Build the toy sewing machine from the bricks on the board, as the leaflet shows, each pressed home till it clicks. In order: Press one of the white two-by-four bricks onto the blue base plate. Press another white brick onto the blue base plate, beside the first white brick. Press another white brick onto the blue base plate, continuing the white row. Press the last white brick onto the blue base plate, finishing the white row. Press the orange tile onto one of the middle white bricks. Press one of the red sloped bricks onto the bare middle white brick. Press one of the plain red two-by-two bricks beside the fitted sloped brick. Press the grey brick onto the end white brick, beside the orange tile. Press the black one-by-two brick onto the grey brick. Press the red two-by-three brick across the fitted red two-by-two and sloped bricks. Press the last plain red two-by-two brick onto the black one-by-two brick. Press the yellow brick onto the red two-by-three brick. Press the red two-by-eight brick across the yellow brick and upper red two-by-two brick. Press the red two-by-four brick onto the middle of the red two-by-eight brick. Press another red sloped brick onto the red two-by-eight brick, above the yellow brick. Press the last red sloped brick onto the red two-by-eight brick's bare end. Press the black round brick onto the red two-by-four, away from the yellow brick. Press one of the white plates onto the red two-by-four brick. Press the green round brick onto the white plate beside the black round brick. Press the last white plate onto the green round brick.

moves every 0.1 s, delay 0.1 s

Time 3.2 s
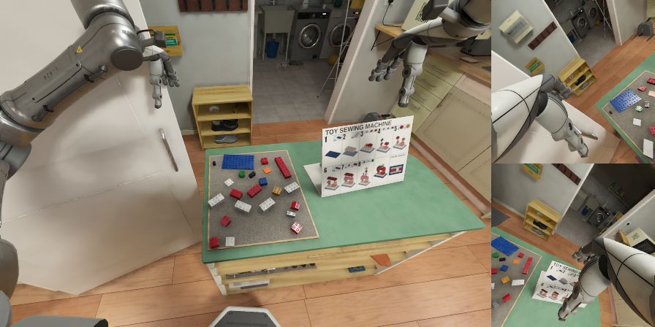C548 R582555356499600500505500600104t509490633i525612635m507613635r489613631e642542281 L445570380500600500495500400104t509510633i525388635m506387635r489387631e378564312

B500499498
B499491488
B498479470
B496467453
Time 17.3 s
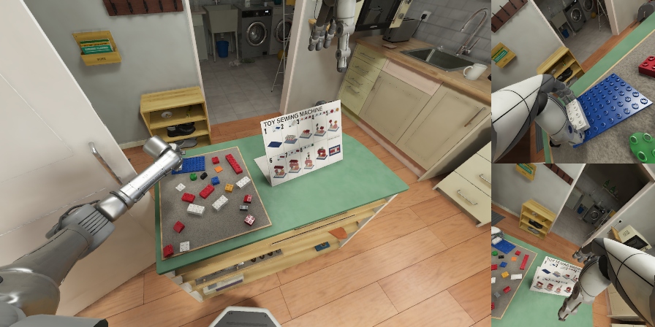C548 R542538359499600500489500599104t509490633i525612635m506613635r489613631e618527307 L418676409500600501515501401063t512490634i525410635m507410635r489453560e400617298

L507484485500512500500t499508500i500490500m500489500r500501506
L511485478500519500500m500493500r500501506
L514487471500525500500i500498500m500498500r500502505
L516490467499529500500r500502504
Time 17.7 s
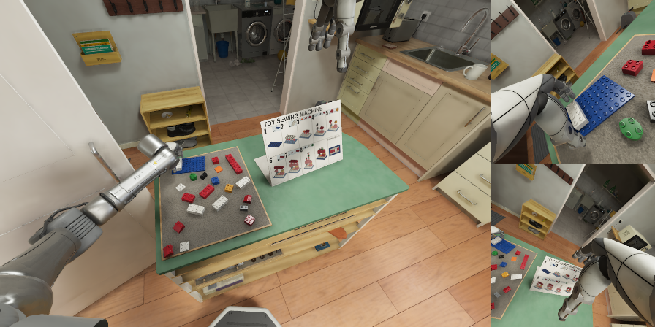C548 R542538359499600500489500599104t509490633i525612635m506613635r489613631e618527307 L421671404500600501498501400083t511498634i526399635m507399635r489455567e393616293

L517493465499531499500
L517495466499531499500t500499500
L517495466499531499500
L518496466499531499500
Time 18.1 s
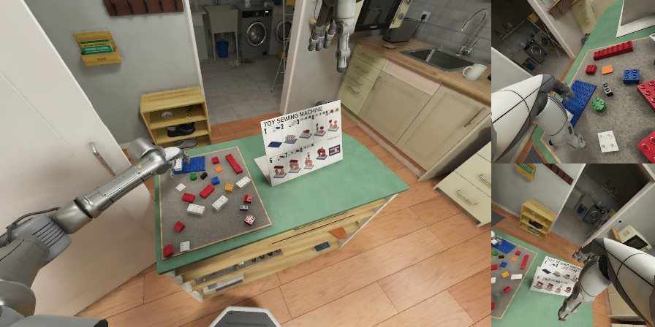C548 R542538359499600500489500599104t509490633i525612635m506613635r489613631e618527307 L428668391500600501458501409084t510499634i526400635m507399635r489457571e380610288

L518497466499531499500
L518497466499531499500
L517498466499531500500
L517499466499531500500
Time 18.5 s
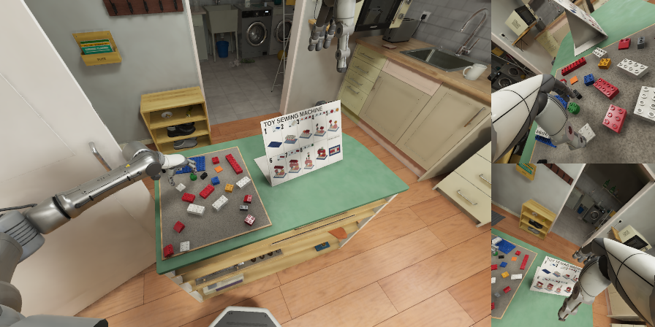C548 R542538359499600500489500599104t509490633i525612635m506613635r489613631e618527307 L435667377500600501423500436083t511499634i526400635m507399635r489457571e373602286

L518500466499531499500
L518500466499531499500
L518501466499531500500
L518503466499530500500
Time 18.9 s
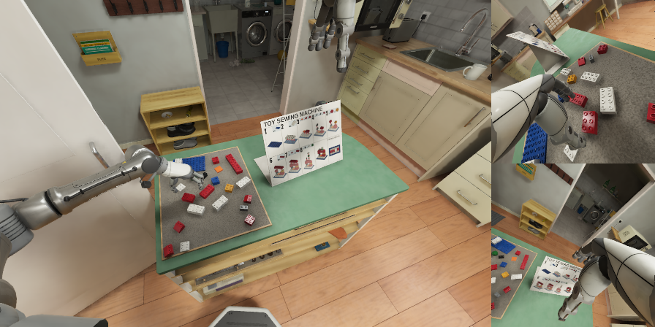C548 R542538359499600500489500599104t509490633i525612635m506613635r489613631e618527307 L442667363500600501403500475083t511499634i526400635m507399635r489457571e370597287

L517505469499528500500
L514506473499524500500
L510508481499517500500
L506509488499510500500
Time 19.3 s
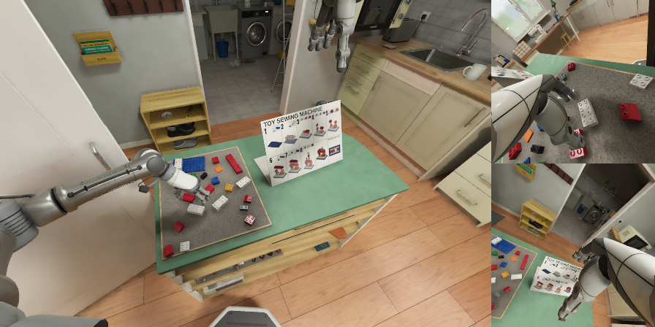C548 R542538359499600500489500599104t509490633i525612635m506613635r489613631e618527307 L448669351499600501401499514083t511499634i526400635m507399635r489457571e372597290

L503506494500505500500
hold
hold
hold
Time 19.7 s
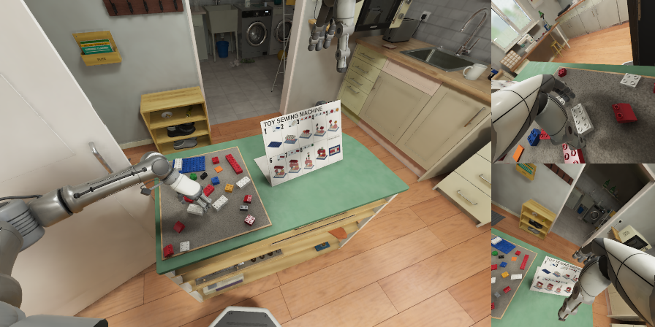C548 R542538359499600500489500599104t509490633i525612635m506613635r489613631e618527307 L449672348500600500403500524083t511499634i526400635m507399635r489457571e374599291

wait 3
L500509500t501496500i500504500m500504500
L500517500500499500500t501492500i500508500m500507500
L501516499t502490500i500510500m500510500
L500508499500500500500t502489500i500511500m500511500
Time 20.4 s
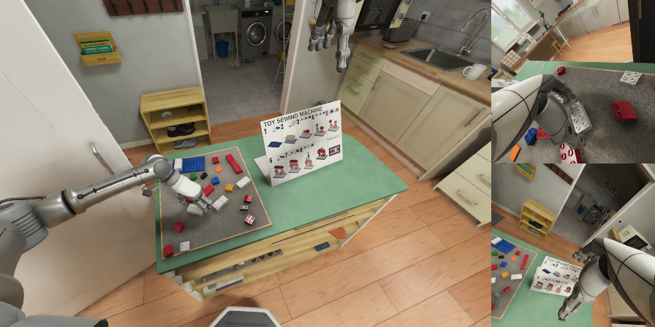C548 R542538359499600500489500599104t509490633i525612635m506613635r489613631e618527307 L449676348500600500403500524076t511495634i526403635m507402635r489457571e375601291

Lt502489500i500511500m500511500
Lt501496500i500501500m500506500
Lt501486499i499505500m500504499r500500499
Lt502471495i499512498m500510497r500500497
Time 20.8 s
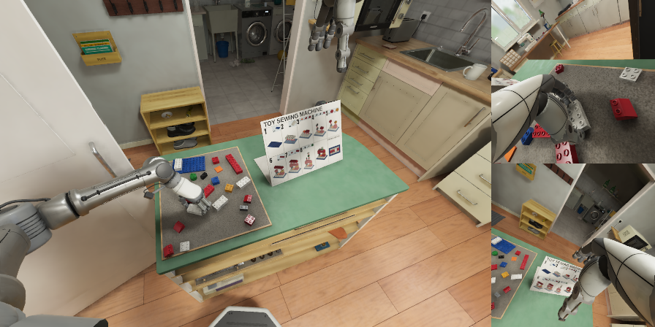C548 R542538359499600500489500599104t509490633i525612635m506613635r489613631e618527307 L449678348500600500403500524060t512488634i526412635m507412636r489457571e376602290

Lt503460490i498519497m500517495
L500498499t503462491r500500497
L500490500500499500500t503461490i498522497m499520495r500500497
L499480503500496500500t503461490r500500497
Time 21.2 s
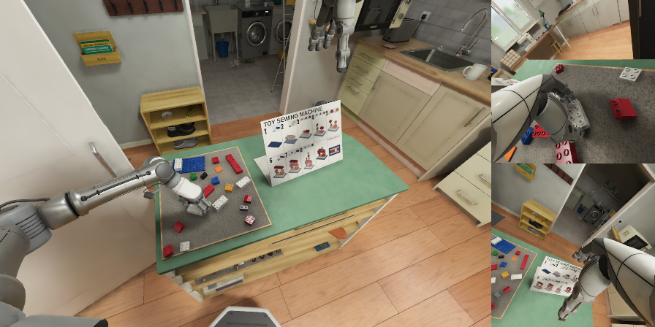C548 R542538359499600500489500599104t509490633i525612635m506613635r489613631e618527307 L449677348500600500403500523057t513485634i525412635m507411635r489457567e376602290

L497474510500490500500t503461490r500500497
L493475517500484500500t503461490r500499497
L491480524500477500500t503460489r500499497
L489485530500472500500t503460489
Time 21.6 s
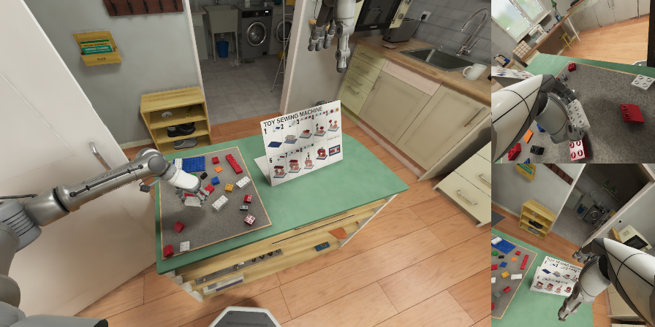C548 R542538359499600500489500599104t509490633i525612635m506613635r489613631e618527307 L447668354500600500400500507057t513486634i525412635m507412635r489456563e373598290

L488490533501469500500t503460489r500499498
L488494534501469500500t503460489
L489497533501469500500t503461489r500499499
L489498533501468500500t503461489r500498499
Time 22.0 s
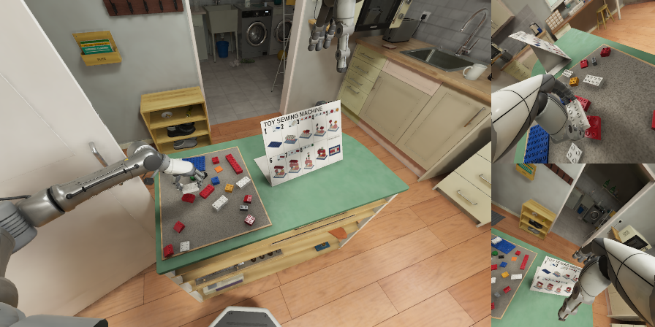C548 R542538359499600500489500599104t509490633i525612635m506613635r489613631e618527307 L443664367500600499407500464057t513485634i525412635m507412635r489455561e371597289

L488500533501468500500t503461490
L488501533501469500500t503461490
L488503533501469501500t503461490
L489503534501468501500t503460489
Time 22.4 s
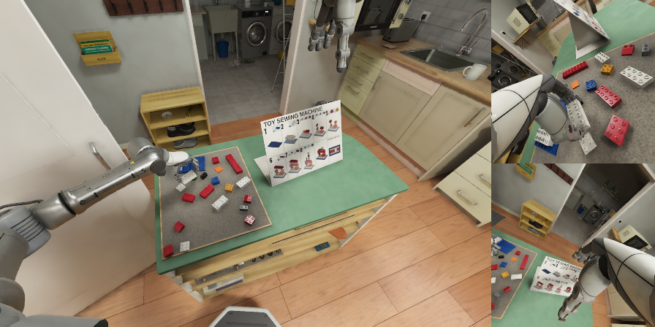C548 R542538359499600500489500599104t509490633i525612635m506613635r489613631e618527307 L438664382501600499432500427057t513486634i525412635m507412635r489453560e375603289

L489505534501468501500t503460489
L489505534502469501500t503460489
L489507533502469501500t503461490
L489508532501469501500t503461490
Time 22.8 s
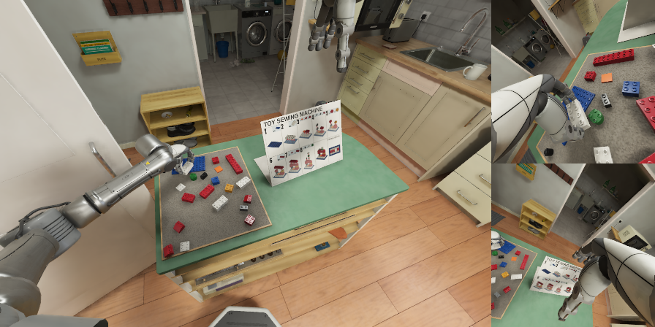C548 R542538359500600500489500599104t509490633i525612635m506613635r489613631e618527307 L432667396501600500471500404057t513485634i525412635m507412635r489453560e385611292

L490510530501471501500t503461489
L492511526501475502500t503460489
L494512518501482502500t503460489
L497511510501489501500t502461489
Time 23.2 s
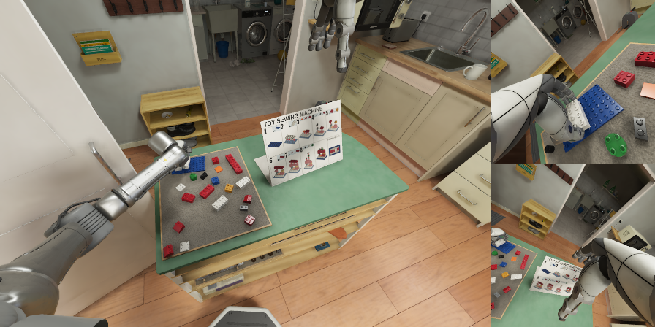C548 R542538359500600500489500599104t509490633i525612635m506613635r489613631e618527307 L429671407501600500506500400057t513486634i525412635m507412635r489453560e399616298

L498507504501495501500t502461489
L499502500500498501500t502461490
Lt502461490
Lt502461490
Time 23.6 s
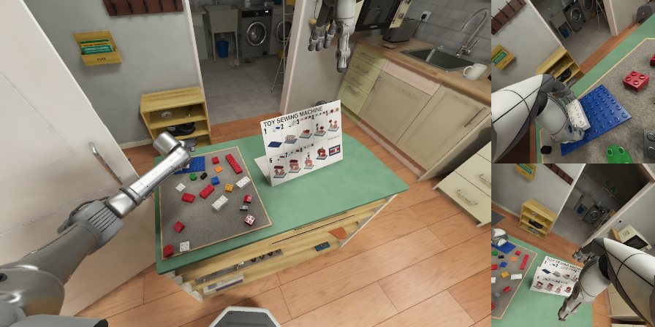C548 R542538359499600500489500599104t509490633i525612635m506613635r489613631e618527307 L428674410500600500516500401057t513485634i525412635m507412635r489453560e404617300

Lt502461490
Lt502461490
Lt502461490
Lt502461490
Lt502461490
Lt502461490
Lt502461490
L497501498501500499500t502461490
L494502497501500498500t502461490
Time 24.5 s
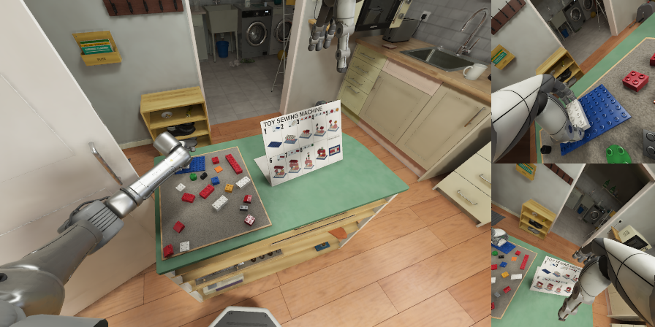C548 R542538359499600500489500599104t509490633i525612635m506613635r489613631e618527307 L428674410500600500516500401057t513486634i525412635m507412635r489453560e405617300

L494503498501500498500t502461490
L497502499t502461490
L499501499t502461490
L499500499t502461490
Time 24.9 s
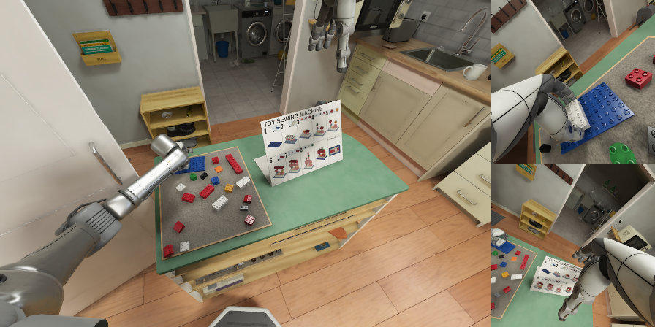C548 R542538359499600500489500599104t509490633i525612635m506613635r489613631e618527307 L426675410502600501516501401057t513486634i525412635m507412635r489453560e404618299

Lt502461490
L500500500t502461490
L500500500t501461490
L499501499t501461490
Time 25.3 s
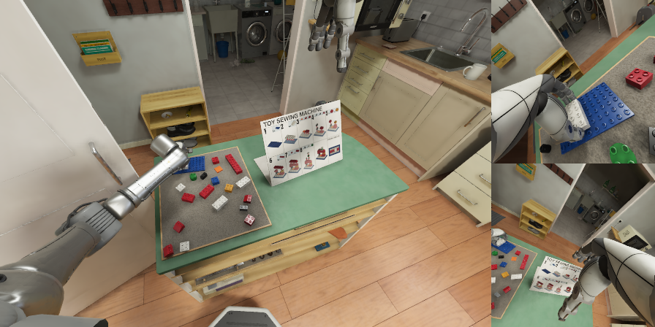C548 R542538359499600500489500599104t509490633i525612635m506613635r489613631e618527307 L426675411502600501516501401057t513486634i525412635m507412635r489453560e404618299

L500505498t501460490
L500508498t501461490
L500511498t501460490
L500514498t501461490
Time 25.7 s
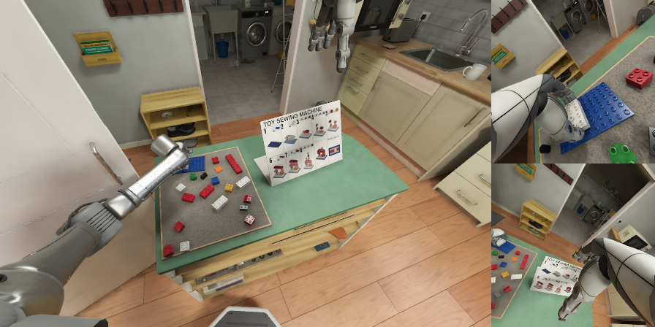C548 R542538359499600500489500599104t509490633i525612635m506613635r489613631e618527308 L425676411502600502516501401057t513486634i525412635m507412635r489453560e404618300

L500517498t501461490i499521497
L501517498t504460490
L500516497t504460490
L499515497t504460490
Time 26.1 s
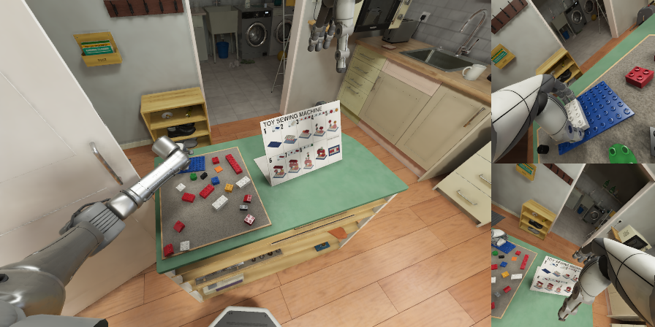C548 R542538360499600500489500599104t509490633i525612635m506613635r489613631e617527308 L426677412501600502516502401057t513486634i526413635m507413634r489453560e405619301

Lt504460490
Lt504460490
Lt504459490
Lt504459490
L499513497t503469494i499515498m500514498
L499506498500500500500t501489499i500505499m500505499
